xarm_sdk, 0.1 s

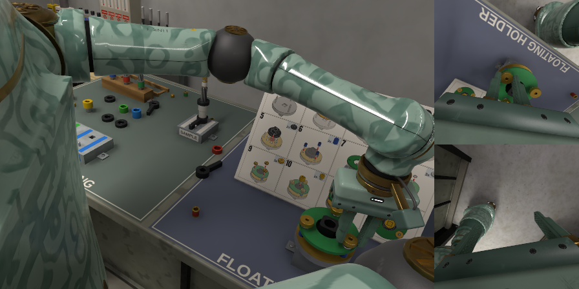R 320 -477 224, 0 0 -100, 0 -100 0, 110. L 548 41 118, -1 0 -100, -90 43 1, 24. Base. Camera 221 -260 526, 21 81 -55, 98 -19 8
right.set_servo_cartesian([320.5, -477.1, 223.7, 180.0, 0.0, 0.0])
right.set_gripper_position(850)
left.set_servo_cartesian([547.7, 40.8, 118.0, 179.7, 0.0, -115.2])
left.set_gripper_position(182)
base.move(0.0, 0.0, 0.0)

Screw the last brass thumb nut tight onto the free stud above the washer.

right.set_servo_cartesian([320.3, -476.8, 223.9, 179.9, 0.1, 0.0])
left.set_servo_cartesian([547.2, 40.7, 117.5, 179.6, 0.0, -125.4])
left.set_gripper_position(3)
